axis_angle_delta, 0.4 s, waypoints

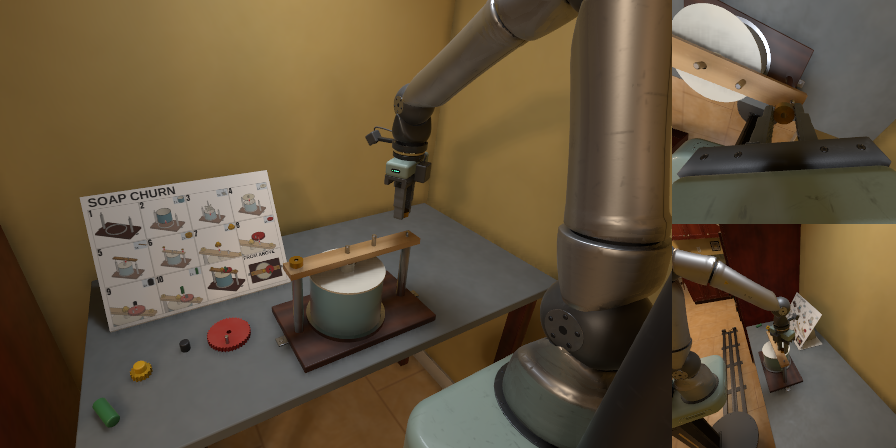R 454 -24 1051, 0 0 -100, 48 -88 0, 27. Camera -114 441 1401, 78 -41 -47, -46 -89 1

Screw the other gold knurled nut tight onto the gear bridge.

position: 0.1 -1.5 -1.6; rotation: -0.71 -0.10 0.70 0.3; gripper: 1.7
